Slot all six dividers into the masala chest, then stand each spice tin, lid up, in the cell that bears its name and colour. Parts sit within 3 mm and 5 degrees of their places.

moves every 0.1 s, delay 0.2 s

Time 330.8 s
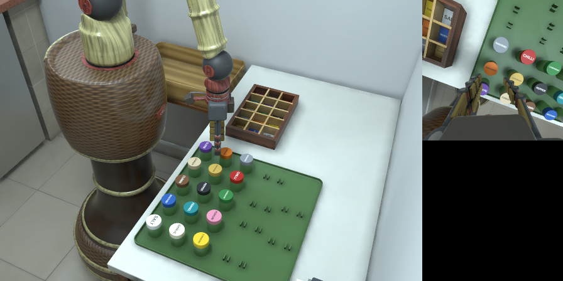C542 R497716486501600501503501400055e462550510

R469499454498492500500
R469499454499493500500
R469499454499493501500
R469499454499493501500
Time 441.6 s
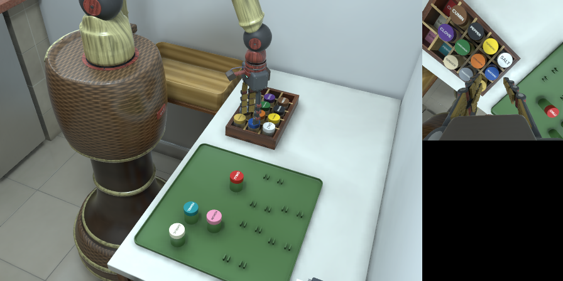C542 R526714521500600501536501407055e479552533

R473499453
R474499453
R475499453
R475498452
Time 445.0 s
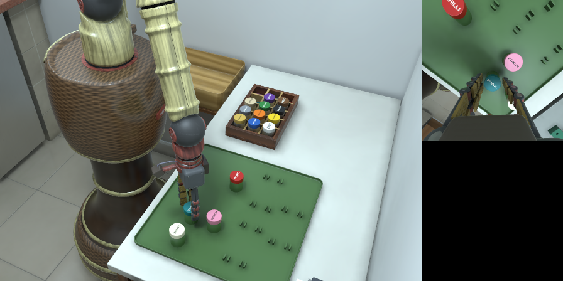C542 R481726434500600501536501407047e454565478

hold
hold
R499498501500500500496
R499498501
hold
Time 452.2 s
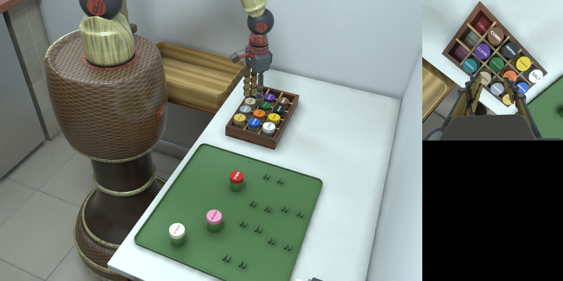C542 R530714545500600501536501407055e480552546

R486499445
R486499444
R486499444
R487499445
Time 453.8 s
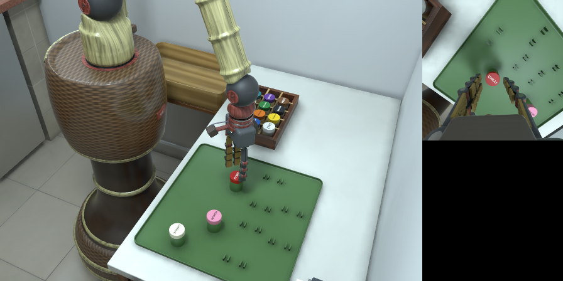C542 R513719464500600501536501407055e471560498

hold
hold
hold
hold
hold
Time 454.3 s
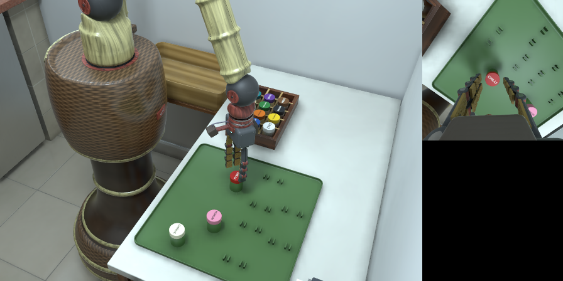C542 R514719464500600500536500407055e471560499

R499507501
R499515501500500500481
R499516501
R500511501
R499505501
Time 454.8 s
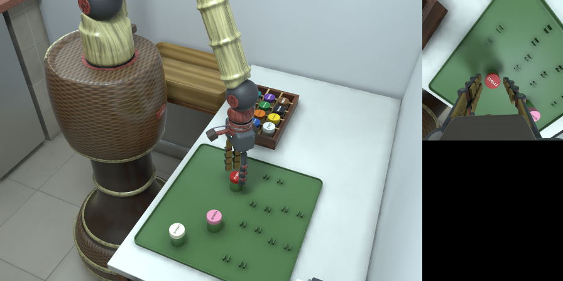C542 R514723464500600501536501407055e472562497

hold
hold
hold
hold
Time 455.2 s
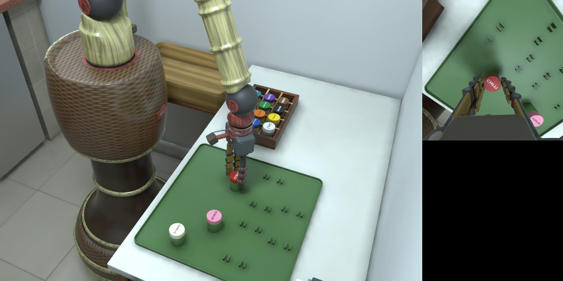C542 R514726464500600500536501407040e474565496

hold
R500499501499500500496
Re506499495
R499499501
hold
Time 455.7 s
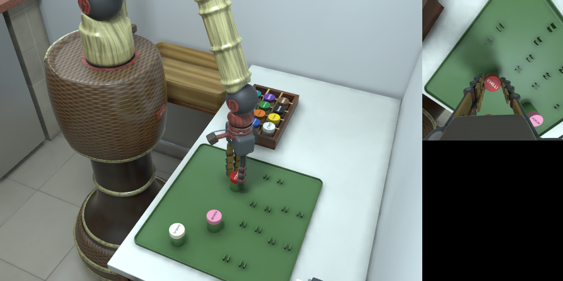C542 R514726464500600500536500407039e474565496

R499497501
R499491501
R499481501
R499468501
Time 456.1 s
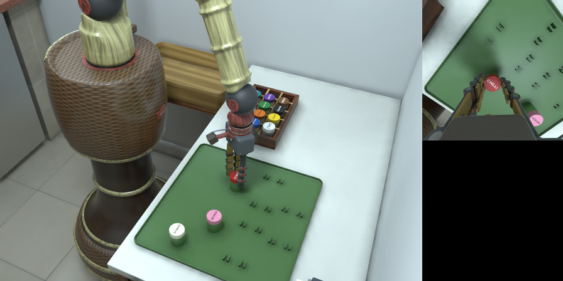C542 R514725464500600500536500407039e474564496

R501458504
R508457516
R514464530501500500500
R520478542
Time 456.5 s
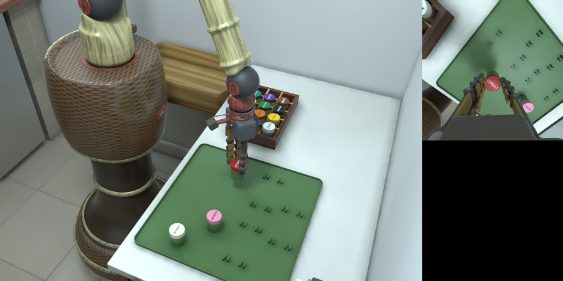C542 R514711465500600499536499407039e469556501

R524491548
R526498550
R525499550
R524499550
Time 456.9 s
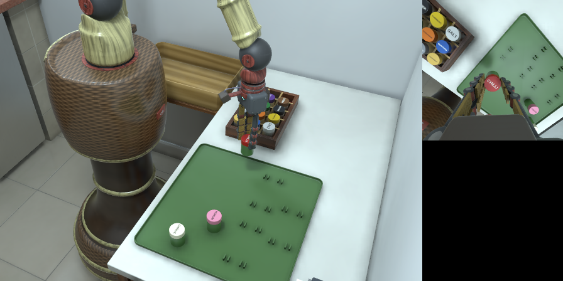C542 R523704483500600499536500407039e470549512

R523499550
R524499550
R524499550
R525499550
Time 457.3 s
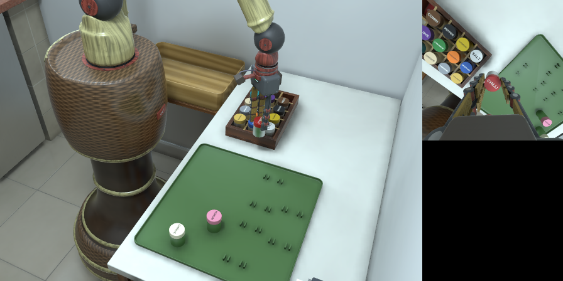C542 R533704505500600499536499407039e475549524

R525499550
R524498549
R524498549
R524498549
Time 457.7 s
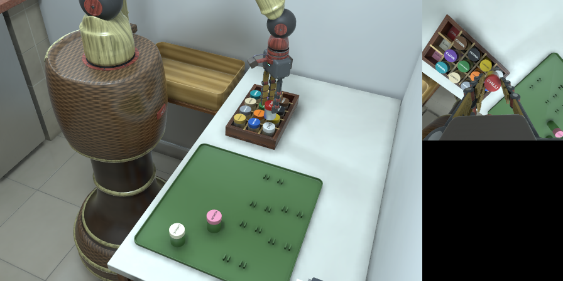C542 R544704527499600499536499407039e481550536

R524499549
R524499549
R524499549
R522501544
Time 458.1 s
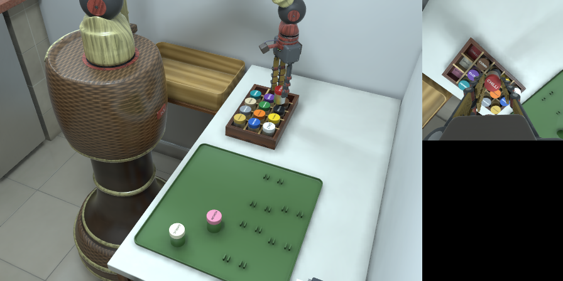C542 R554704548499600499536499407039e486553547

R518505537
R511507523
R505507511
R500504503
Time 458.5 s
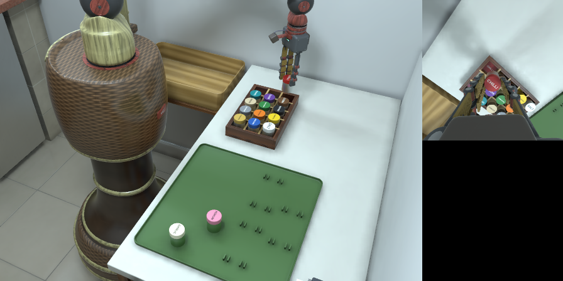C542 R563706566499600499536499407039e491559557

hold
R499498499
hold
hold
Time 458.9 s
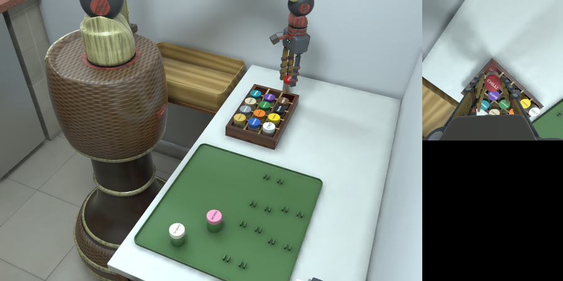C542 R564708568500600500536500407039e493561559

hold
hold
R498497498
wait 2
R499498500
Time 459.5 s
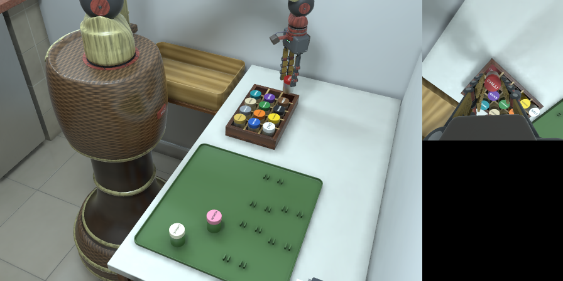C542 R564708568500600500536500407039e493561558

hold
R499502500
R499508500
R499515500
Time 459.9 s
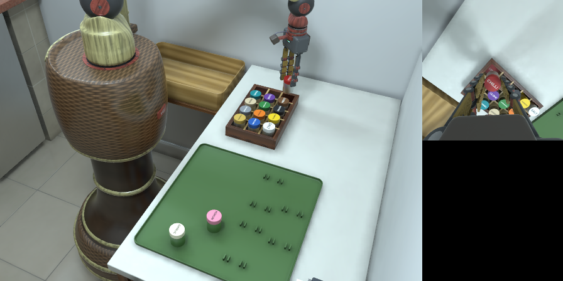C542 R564708567500600500536500407039e493561558

R499520500
R499523499
R499522499
R498517499
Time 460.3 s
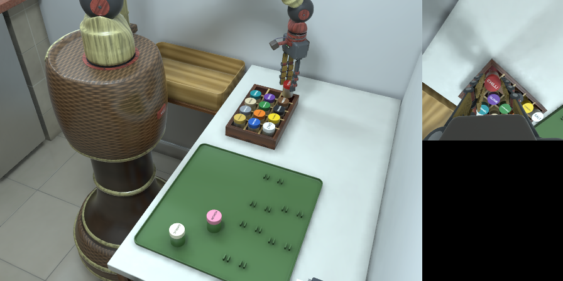C542 R564715568500600500536500407039e496565559

R498510500
R499504500
R499501500
R498501499500500500516
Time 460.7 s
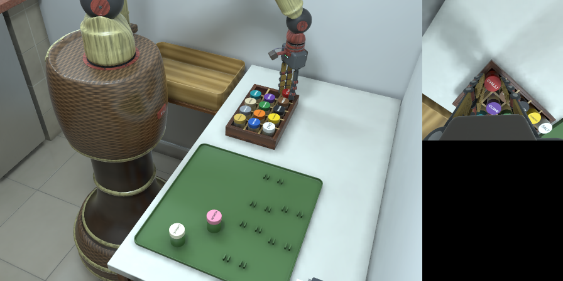C542 R564723568500600500536500407039e499571559

hold
hold
hold
hold
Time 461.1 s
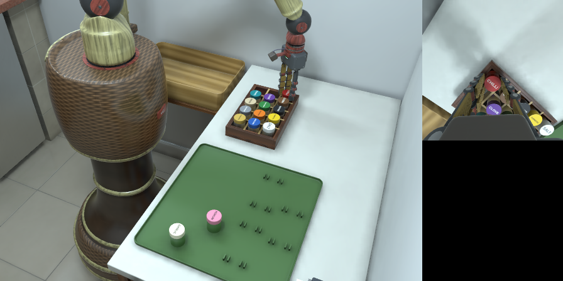C542 R564724568500600500536500407039e499571559

hold
hold
hold
hold
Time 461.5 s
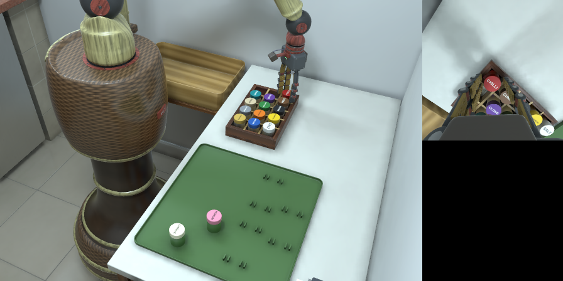C542 R564724567500600500536500407056e500571559

hold
R499490500
R498481498
R494474490
R487475480
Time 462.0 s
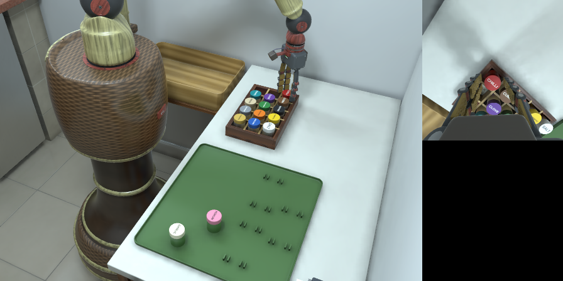C542 R564722568500600500536500407056e499571559

R479483467
R472493457
R470498452
R470499452
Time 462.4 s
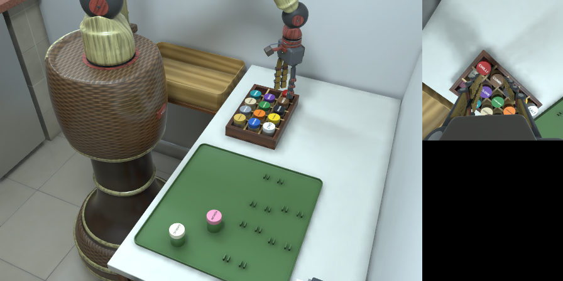C542 R558714557500600500536500407055e493562554

R469499452
R469499452
R469498452
R469498452
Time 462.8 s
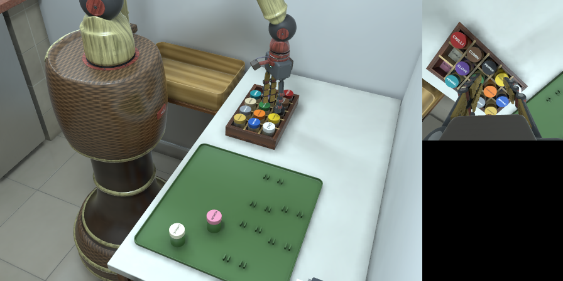C542 R545714536500600501536501407055e487557542

R469499452
R470499452
R470499452
R470499452
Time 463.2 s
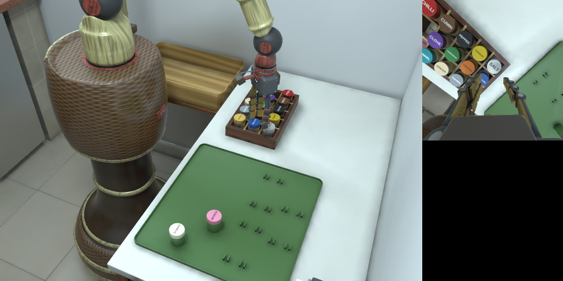C542 R532714515500600501536501407055e481554530

R469498452
R469498452
R469499452
R470499452
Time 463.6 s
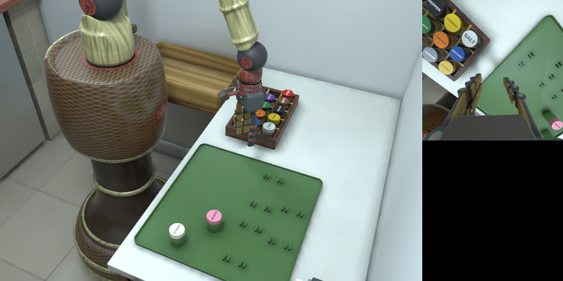C542 R520714494500600501536501407055e475553518

R470499452
R469499452
R469499452
R470498452
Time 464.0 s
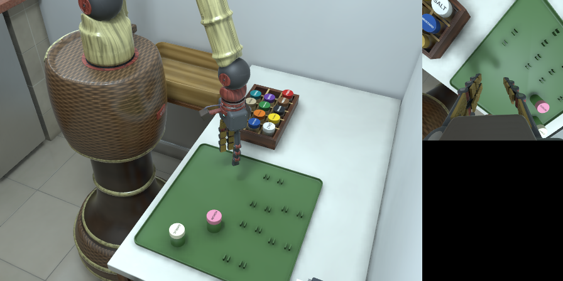C542 R507714473501600501536501407055e467553506

R470498452
R470499452
R470499452
R470498453
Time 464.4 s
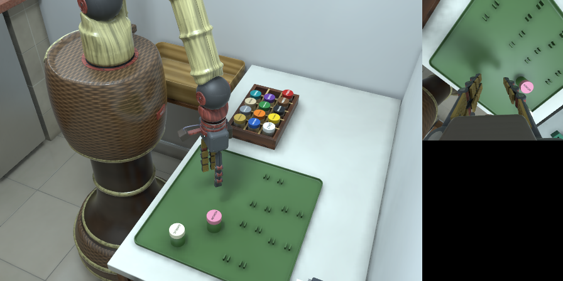C542 R495714452501600501536501407055e459554494

R471498453
R471499453
R471501454
R474503458
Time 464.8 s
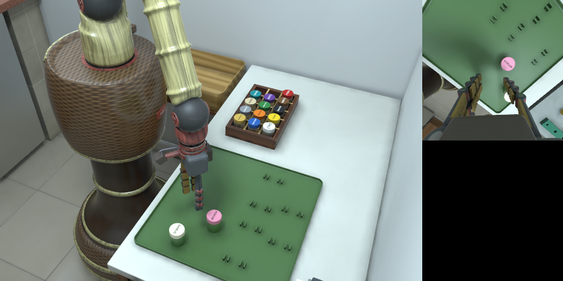C542 R482714431501600501536501407055e452558483

R481508471
R490510484
R496507494
hold
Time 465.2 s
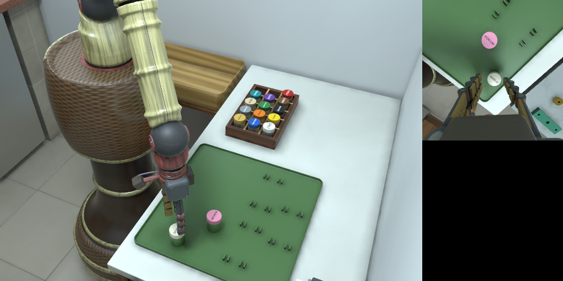C542 R473717415501600501536501407055e446563473

hold
hold
hold
hold
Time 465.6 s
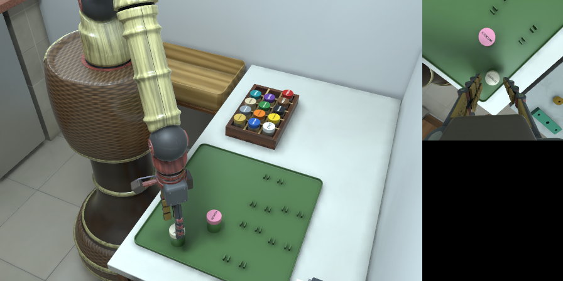C542 R472719415500600501536500407055e446565472

hold
R500498502
hold
R500498502
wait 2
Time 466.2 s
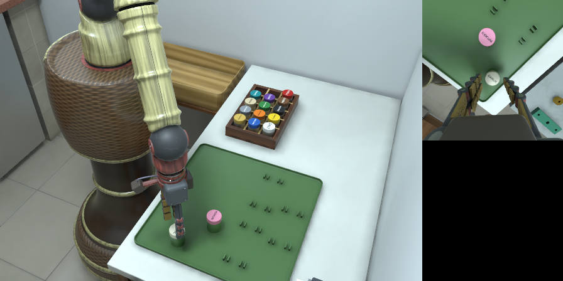C542 R472719415500600500536500407055e446565472

R500507501
R501515502500500500481
R501516502
R500511501
hold
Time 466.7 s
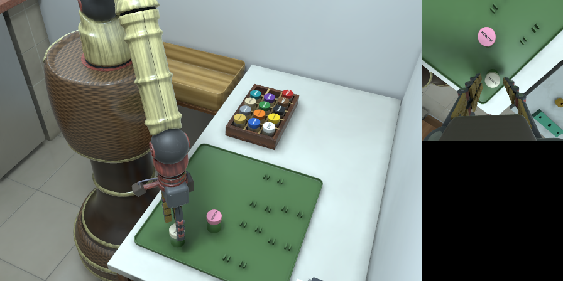C542 R473722415500600501536501407055e447568470

R499500502499500500500
hold
hold
hold
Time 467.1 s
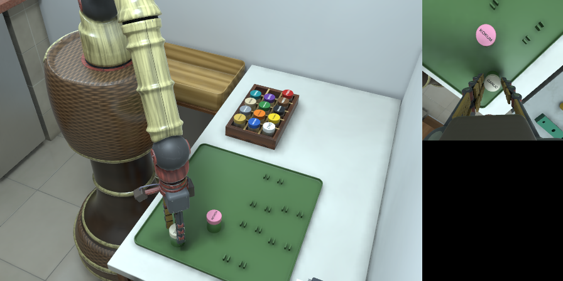C542 R473726415500600500536500407040e447570469

R500491501500500500496
R500481501
R500466502
R501457505
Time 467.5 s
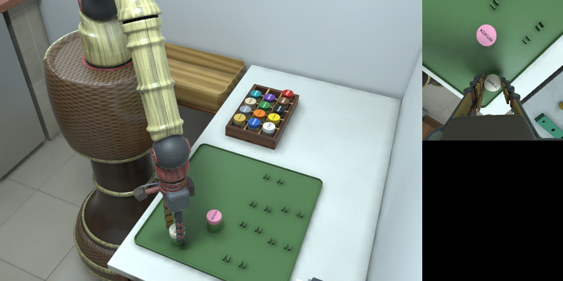C542 R473725415500600500536500407039e447569470

R507456517
R515464531
R521479541
R525492547
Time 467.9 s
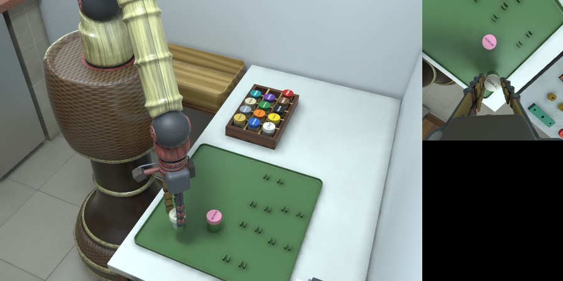C542 R474709418500600500536500407039e445558478

R525498550
R525499550
R525498551
R525498551
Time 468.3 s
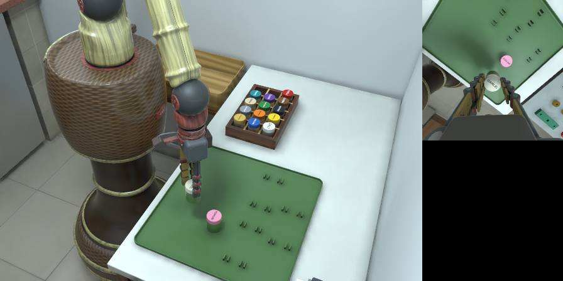C542 R484704437499600499536500407039e450550490

R525499551
R525499550
R526499550
R526498550
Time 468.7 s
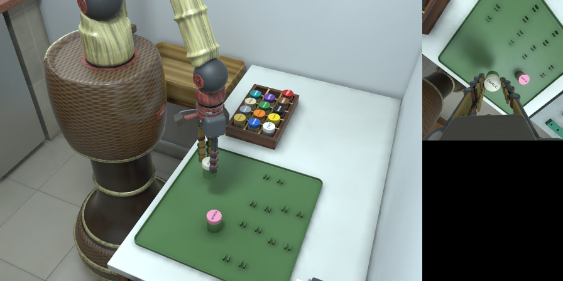C542 R495704459499600499536500407039e455547501

R525499551
R525498551
R525499551
R526499550
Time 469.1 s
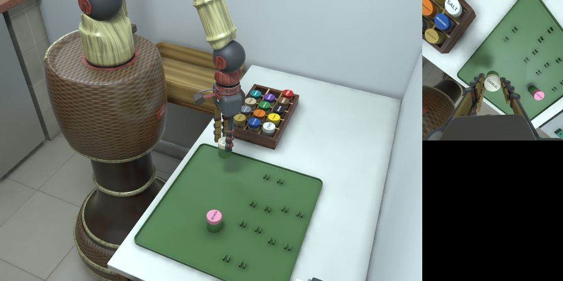C542 R506704480499600499536499407039e461545513

R526499550
R525498550
R525498549
R526498549
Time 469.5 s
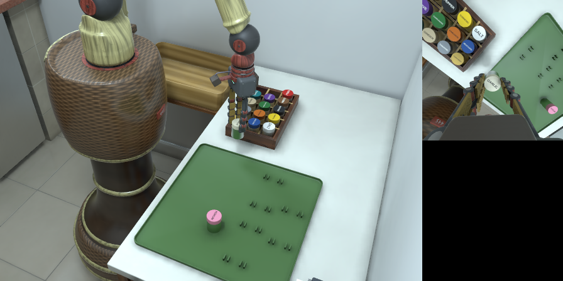C542 R517704502499600499536499407039e467545524

R526499549
R525499550
R525499549
R525499549
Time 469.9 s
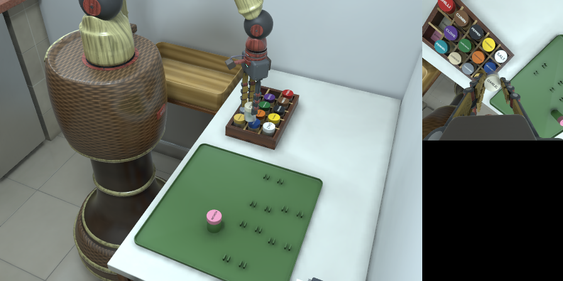C542 R527704524499600499536499407039e472546536

R526498549
R525498550
R525498550
R524499548
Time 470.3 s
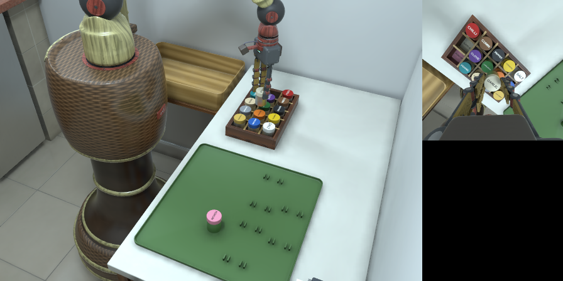C542 R538704546499600499536499407039e478549547

R523501544
R519505537
R512508524
R506508511
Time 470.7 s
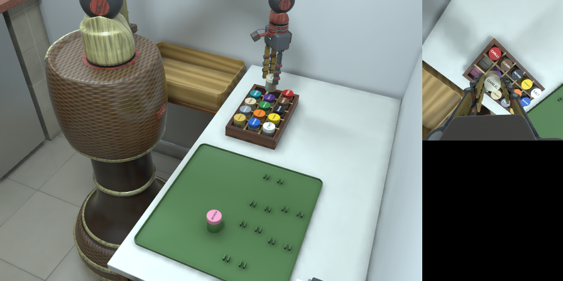C542 R548705567499600499536499407039e483553558

hold
R499500500501500499500
R499498500
hold
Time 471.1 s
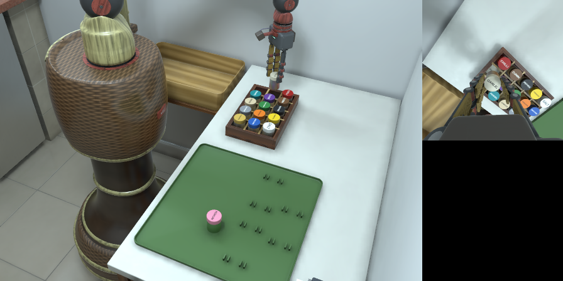C542 R552708573499600499536500407039e487557562

R500499500
R499505500
R499512499
R499518499
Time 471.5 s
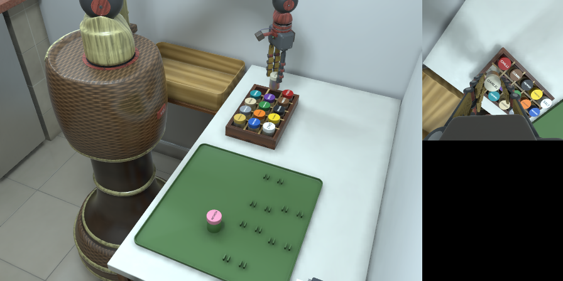C542 R552708574500600500536500407039e487557562

R499522499
R498522500
R499519500
R499513500
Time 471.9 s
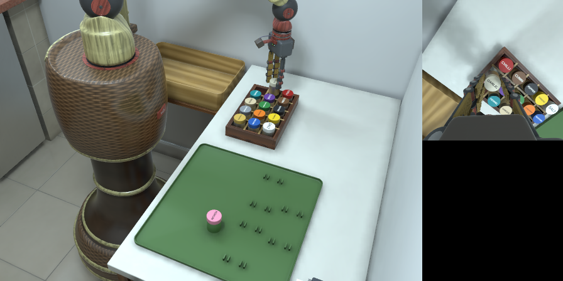C542 R552716573499600500536500407039e491562562

R498508499
R498503499
R499501499500500500516
R499500500
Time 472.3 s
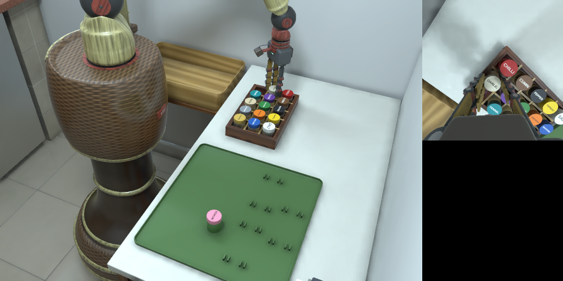C542 R552724574500600500536500407039e494567563

hold
hold
hold
hold
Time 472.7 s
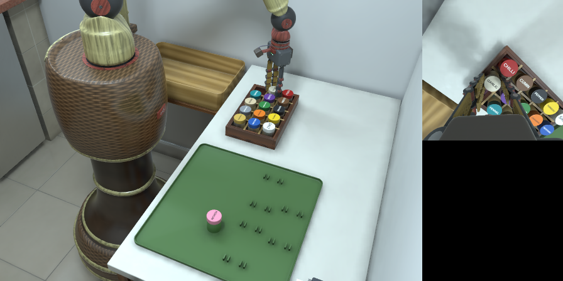C542 R552724574500600500536500407042e494567563

hold
hold
hold
hold
R498498499
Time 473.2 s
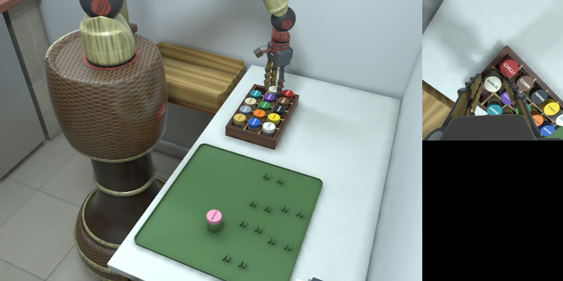C542 R552724574500600500536500407055e494567563

R498498498
hold
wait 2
R499491500
R498483498
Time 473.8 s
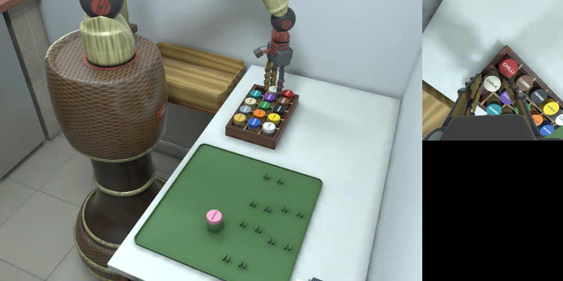C542 R552724573500600500536500407055e494567563

R495475492
R491474482
R487481468
R482493455
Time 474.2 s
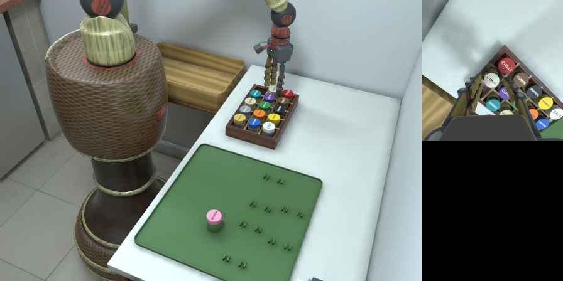C542 R551719572500600500536500407055e491563562

R480499450500500500500
R480499450
R480498450
R478498450
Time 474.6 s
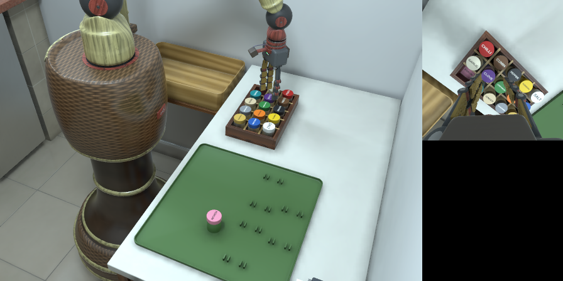C542 R545714555500600501536501407055e486557551

R479498450
R479499450
R480498450
R480498450
